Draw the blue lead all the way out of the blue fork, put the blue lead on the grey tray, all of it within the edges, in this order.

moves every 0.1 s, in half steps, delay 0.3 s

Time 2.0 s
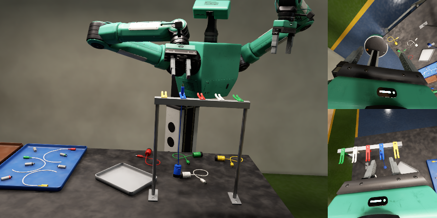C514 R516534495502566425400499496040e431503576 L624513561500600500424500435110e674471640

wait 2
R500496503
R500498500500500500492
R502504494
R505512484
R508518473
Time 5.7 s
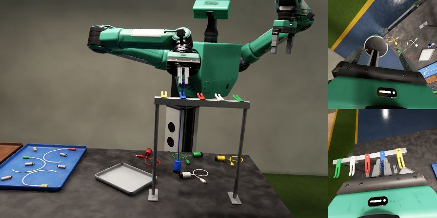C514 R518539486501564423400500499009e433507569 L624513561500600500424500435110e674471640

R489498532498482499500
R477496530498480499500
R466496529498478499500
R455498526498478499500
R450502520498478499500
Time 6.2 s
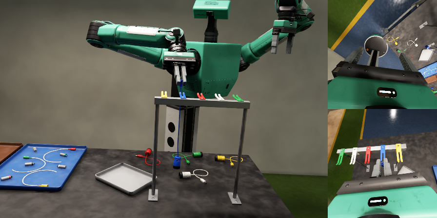C514 R515538494513563424401501484009e429501584 L624513561500600500424500435110e674471640

R448506513498478499500
R449512504498478499500
R450518500498480499500
R450520497498482499500
R450518497498486499500
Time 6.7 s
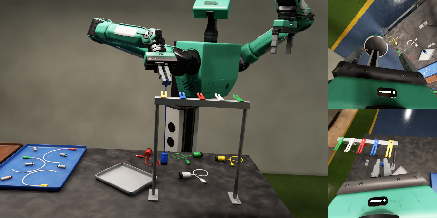C514 R502540497529562427407501464009e425499608 L624513562500600500424500435110e674471640

R460514497499490502500
R473510500499492502500
R487504500
hold
hold
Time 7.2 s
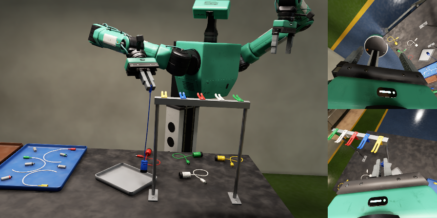C514 R490546496539561431412501452009e423505615 L624513561500600500424500435110e674471640

hold
hold
hold
hold
hold
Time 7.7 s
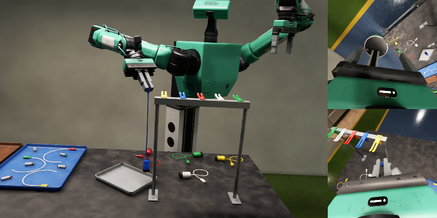C514 R490546496539561431412501452009e423506615 L624513561500600500424500435110e674471640

hold
hold
hold
hold
hold
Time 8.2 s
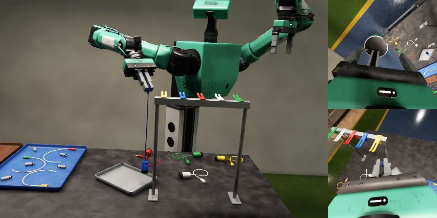C514 R489546496539561431412501452009e423506615 L624513561500600500424500435110e674471640

hold
hold
hold
hold
hold
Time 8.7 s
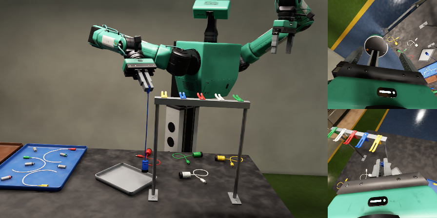C514 R489546496539561431412501452009e423506615 L624513561500600500424500435110e674471640

hold
hold
hold
hold
hold
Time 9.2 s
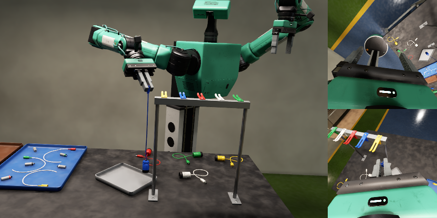C514 R489546496539561431412501452009e423506615 L624513561500600500424500435110e674471640

R499530504502500501500
R496564505505502504500
R485578514508504506500e503492490
R469578524514502508500e500498500
R456574535517498510500e499500512
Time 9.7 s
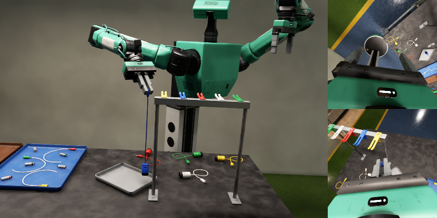C514 R489553496538562432412501452009e423505614 L624513562500600500424500435110e674471640

R448566543520494513500e498502519
R437554550522492514500e499510524
R429542554522490514500e499510534
R424528558520490513500
R423518560520490513500
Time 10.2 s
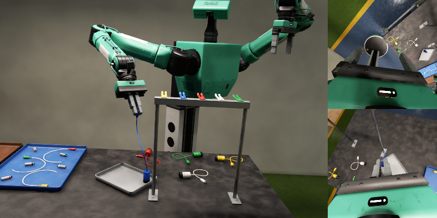C514 R477573505532576444413500450009e423506618 L624513561500600500424500435110e674471640

R423514560518490513500
R426514555514490511500
R449528534513490510500
R478544509511490508500
R508552476512490511500
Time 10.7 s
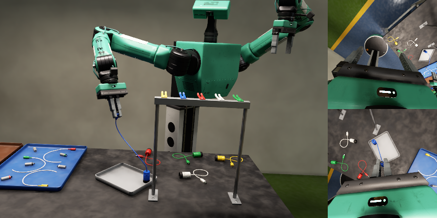C514 R456579520528588461419500442009e424507631 L624513562500600500424500435110e674471640

R530554453512490511500
R539556444513490512500
R539556444513490512500
R534556445512490511500
R528556449512488511500
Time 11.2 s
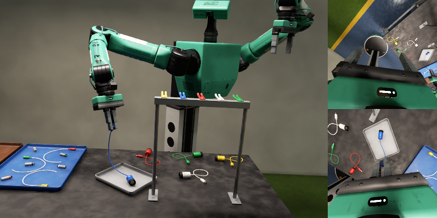C514 R458594513522594475425500434009e423507610 L624513561500600500424500435110e674471639

R526558449512488514500
R526560449514490515500
R528554453514490515500
R530544457512490514500
R530536463509488512500
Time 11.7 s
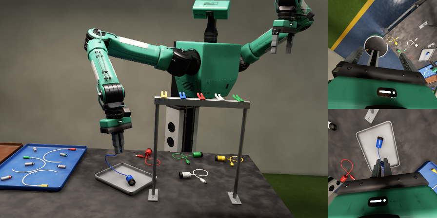C514 R466611497513599490432501426009e427513579 L624513562500600500424500435110e674471640

R534526468508490509500
R531518476505494506500
R526512482503498502500
R516504492502500501500
R506500499
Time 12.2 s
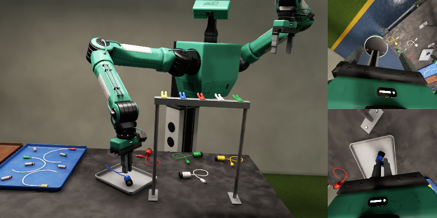C514 R475621487503600500439502421009e435522560 L624513561500600500424500435110e674471640

hold
hold
R517494518
R535492534
R540502540
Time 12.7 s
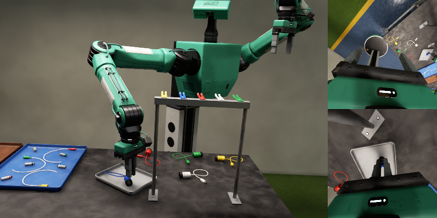C514 R477622485503600501439502421009e436523558 L624513562500600500424500435110e674471640

R540514540
R530524533
R520528523
R510526513
R504518505
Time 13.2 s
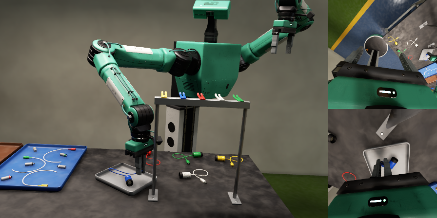C514 R486625494503600501439502421009e436522558 L624513562500600500424500435110e674471640

hold
hold
hold
hold
hold
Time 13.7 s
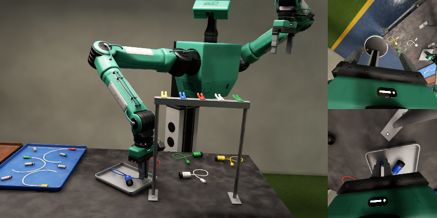C514 R487629495503600501439502421009e437523557 L624513561500600500424500435110e674471640

R500498500
hold
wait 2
R500496503500500500515
hold
hold
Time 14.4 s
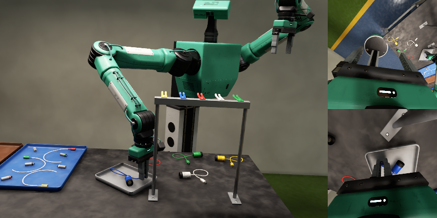C514 R487629495503600501439502421009e437524557 L624513561500600500424500435110e674471640

hold
hold
R500486503
R500472503
R491450506502500501500e487492520
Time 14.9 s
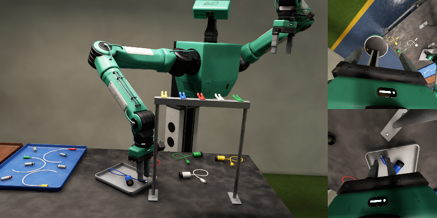C514 R487629495503600501439503421024e437524557 L624513561500600500424500435110e674471640

R477430510502500504540e480488533
R461420516502500507540
R449424522506500509540
R443434522507500510540
R438442523508500513523
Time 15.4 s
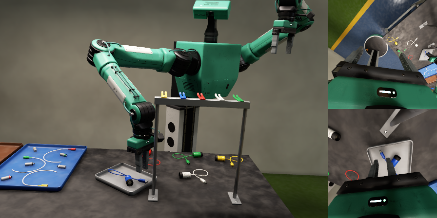C514 R484617496501600502439502421038e433520564 L624513561500600500424500435110e674471640

R436452525508500513500
R436462525509500514500
R444472521508500513500e493490520
R454480518507500510500e495496514
R473488512
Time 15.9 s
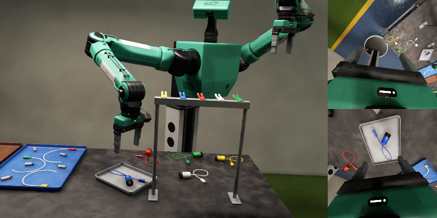C514 R467601502490599509439501421090e429513574 L624513561500600500424500435110e674471640

R491494506500500503500
hold
hold
hold
hold
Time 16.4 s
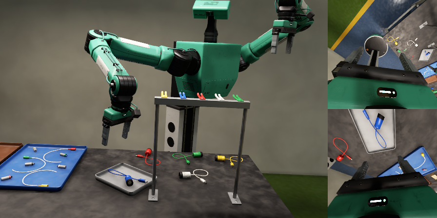C514 R459597505484598512439500421090e429512577 L624513561500600500424500435110e674471640

hold
hold
hold
hold
hold
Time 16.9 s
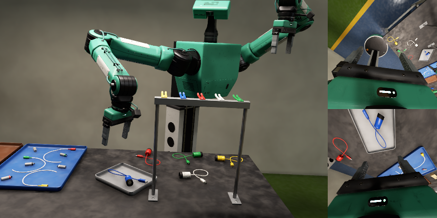C514 R459598505484598512439500421090e429512577 L624513561500600500424500435110e674471640

hold
hold
hold
hold
hold
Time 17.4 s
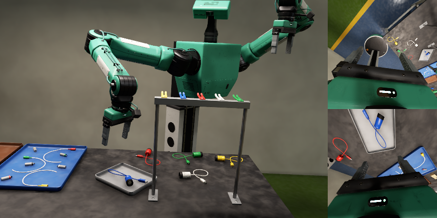C514 R459598505484598512439500421090e429512577 L624513561500600500424500435110e674471640

done
